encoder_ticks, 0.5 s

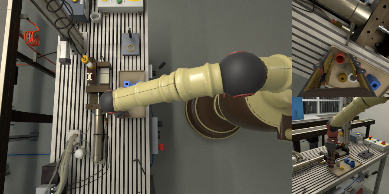R joints -14 44 19 64 1 53 -26, 740 183 39, -1 1 -100, 64 -77 -1, 43. Torso joints 246. Camera 610 251 985, 2 -15 -99, -99 -14 0
1886,2552,2263,2780,2055,2646,1754,43,246

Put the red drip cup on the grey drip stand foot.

1886,2551,2266,2783,2054,2637,1755,0,246
